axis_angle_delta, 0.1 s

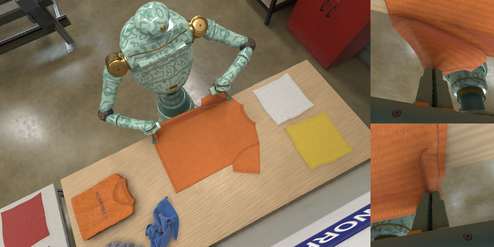R 289 -241 876, -31 -1 -95, -1 -100 1, 3. L 287 232 971, -34 1 -94, -1 -100 -1, 3. Base. Camera 858 -149 2189, -36 8 -93, 45 89 -9

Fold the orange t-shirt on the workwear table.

right position: 0.0 0.0 0.0; gripper: 0.1
left position: 0.0 0.0 -0.1; rotation: 0.99 -0.14 -0.06 0.1; gripper: 0.0
base: 0.0 0.0 0.0
